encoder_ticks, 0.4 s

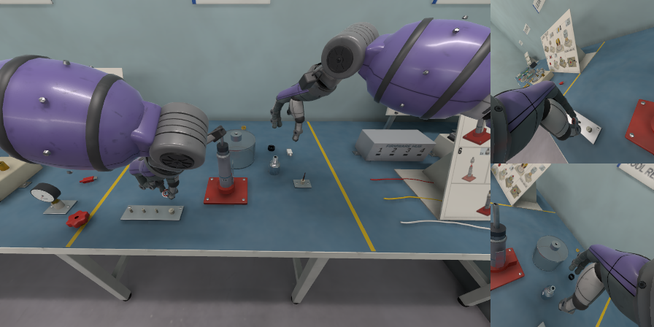R joints 131 38 -88 86 82 -62 21, 646 -108 164, 0 0 -100, 87 49 0, 62, tips 15 8 125, 24 85 126, 6 85 126, -10 40 66. L joints 144 35 -114 121 72 -105 141, 489 181 97, 3 8 -100, -51 -85 -8, 7, tips 15 -29 124, 16 -58 126, 7 -45 65, -10 -42 58. Torso joints 306. Base. Head 0 40. Camera 203 0 417, 77 0 -64, 0 -100 0
3535,2484,1050,3021,2983,1348,2286,62,15,8,125,24,85,126,6,85,126,-10,40,66,3683,2451,751,3426,2865,858,3651,7,15,-29,124,16,-58,126,7,-45,65,-10,-42,58,306,0,0,2048,2049,2504

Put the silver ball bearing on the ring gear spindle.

3534,2485,1049,3021,2982,1349,2286,62,15,8,125,24,85,126,6,85,126,-10,41,66,3736,2424,755,3453,2810,872,3484,0,15,-37,123,17,-50,123,7,-45,65,-10,-41,58,307,0,0,2048,2048,2504
